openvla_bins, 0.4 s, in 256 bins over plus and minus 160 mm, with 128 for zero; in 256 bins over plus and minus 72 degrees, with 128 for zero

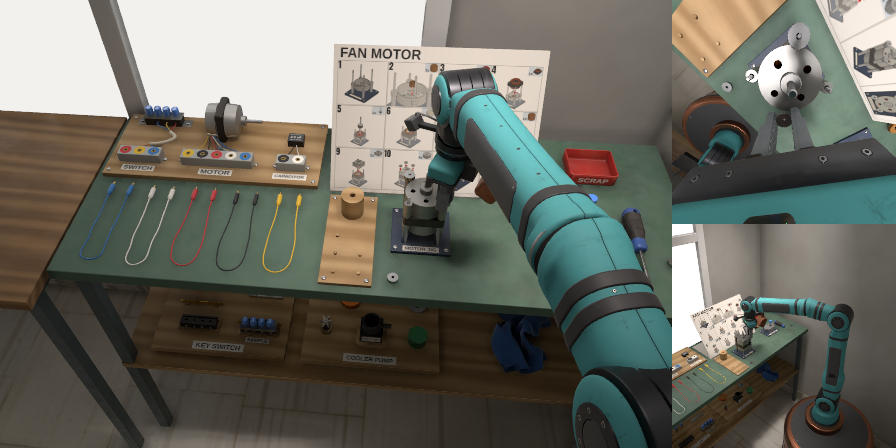R 196 -43 1041, 1 66 75, 48 -66 58, 20. Camera 882, -1 -67 -75

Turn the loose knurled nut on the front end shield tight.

128 128 128 128 107 105 81
